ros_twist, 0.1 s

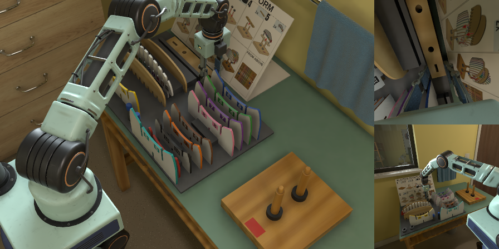R 635 243 38, 0 0 -100, 100 -1 0, 43. Base. Camera -65 -584 1195, 36 49 -80, 80 -60 -1

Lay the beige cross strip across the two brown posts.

twist: {linear: {x: 0.000, y: -0.002, z: 0.071}, angular: {x: 0.00, y: 0.00, z: 0.00}}
gripper: {position: 0.034}
cmd_vel: {linear: {x: 0.000, y: 0.000}, angular: {z: 0.00}}
